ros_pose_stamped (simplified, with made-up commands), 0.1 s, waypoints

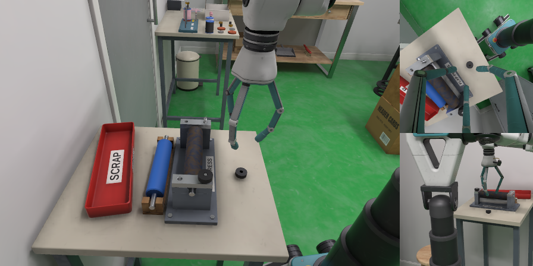R 397 -135 121, 1 0 -100, -33 94 0, 57, tips 0 -35 200, 31 18 199, -30 18 199. Camera 569 295 468, -14 -79 -60, -99 14 3
pose: {position: {x: 0.3973, y: -0.1346, z: 0.1213}, orientation: {x: -0.169, y: 0.986, z: -0.001, w: 0.004}}
gripper: {position: 0.0573}
thumb: {thumb_x: 0.0000, thumb_y: -0.0347, thumb_z: 0.1996}
index: {index_x: 0.0307, index_y: 0.0176, index_z: 0.1994}
middle: {middle_x: -0.0304, middle_y: 0.0176, middle_z: 0.1993}

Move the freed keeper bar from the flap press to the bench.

pose: {position: {x: 0.4408, y: -0.1808, z: 0.1431}, orientation: {x: -0.048, y: 0.999, z: -0.001, w: 0.003}}
gripper: {position: 0.0570}
thumb: {thumb_x: 0.0000, thumb_y: -0.0350, thumb_z: 0.1997}
index: {index_x: 0.0310, index_y: 0.0176, index_z: 0.1993}
middle: {middle_x: -0.0299, middle_y: 0.0177, middle_z: 0.1998}
